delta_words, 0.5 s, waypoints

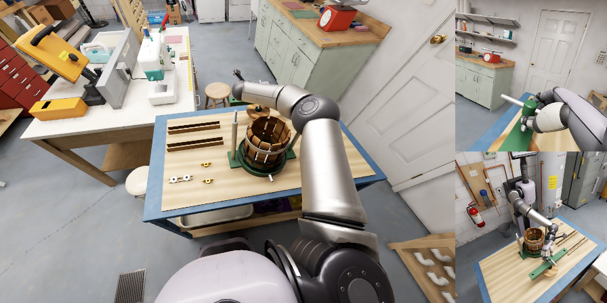R 156 432 628, 10 74 67, 96 -26 14, 8, tips 13 34 104, 19 58 106, 3 51 104, -10 67 102. Base. Head -10 56. Camera 1487, 0 83 56, 100 0 0

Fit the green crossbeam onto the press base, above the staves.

R left 11 up 145 near 72 ccw 1 close 8t503520491i500492498m501492496r500500500 B500500500 E500500
